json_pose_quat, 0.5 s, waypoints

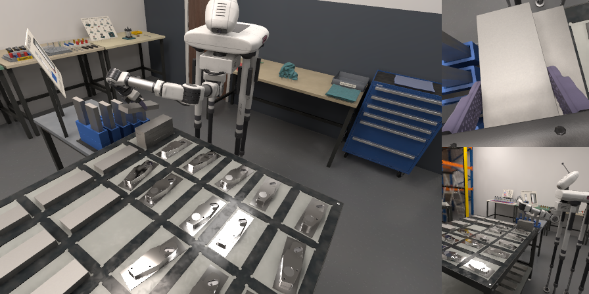R 553 -319 204, -52 14 -84, 26 96 -1, 75. Base. Camera 1580 460 820, -78 -23 -58, -32 94 6
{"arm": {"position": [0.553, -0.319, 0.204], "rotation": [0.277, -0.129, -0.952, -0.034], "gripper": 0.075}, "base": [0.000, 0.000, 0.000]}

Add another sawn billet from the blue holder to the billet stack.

{"arm": {"position": [0.546, -0.246, 0.164], "rotation": [0.376, -0.123, -0.917, -0.051], "gripper": 0.065}}
